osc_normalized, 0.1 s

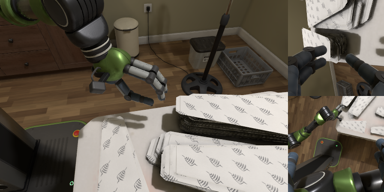R 217 -247 1389, 33 19 -92, 31 -95 -9, 126, tips 0 -75 146, 12 74 147, -12 74 147. L 526 -157 832, 73 -39 -56, -50 26 -83, 31, tips 0 25 146, 12 -24 146, -12 -24 147. Camera 463 -401 1115, 11 66 -75, 99 -17 -1

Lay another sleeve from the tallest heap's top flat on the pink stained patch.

[0.000, 0.000, 0.000, 0.000, 0.000, 0.000, -1.00, 0.000, 0.000, 0.000, 0.000, 0.000, 0.000, 0.000, 0.000, 0.000, 0.023, -0.014, 0.003, 0.005, -0.010, 0.047, 0.50, 0.000, 0.000, 0.000, 0.000, 0.000, 0.000, 0.000, 0.000, 0.000]
